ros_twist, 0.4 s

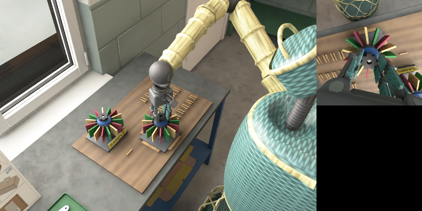R 511 40 158, 0 0 -100, 48 88 0, 38. Camera 59 681 1046, 40 -56 -73, -81 -59 0

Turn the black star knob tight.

twist: {linear: {x: 0.000, y: 0.000, z: -0.001}, angular: {x: 0.02, y: 0.01, z: -2.02}}
gripper: {position: 0.029}
